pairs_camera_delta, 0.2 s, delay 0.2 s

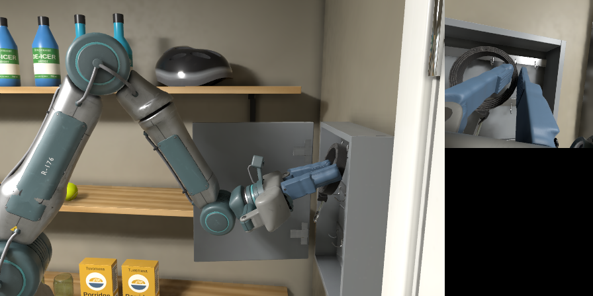R 214 47 660, 89 -36 -29, -17 32 -93, 12. Camera 378, 0 -99 -16

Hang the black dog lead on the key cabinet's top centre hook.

position x=+16 y=+8 z=-1 rotation rx=+0.1 ry=+0.0 rz=+0.0 grip=-12
